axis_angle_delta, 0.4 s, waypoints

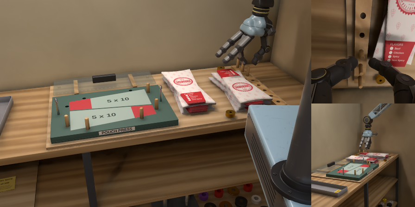R 806 82 94, -3 8 -100, -29 95 9, 20, tips 0 -23 176, 30 122 160, 0 21 178, -30 124 157. Camera -432 396 582, 87 4 -49, 4 -100 -1

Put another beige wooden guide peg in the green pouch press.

position: 0.1 0.1 -1.2; rotation: -0.03 -0.93 -0.37 0.7; gripper: 2.0; thumb: 0.0 0.0 0.0; index: 0.0 0.3 -0.3; middle: 0.0 -0.1 0.0; ring: 0.0 0.0 0.0
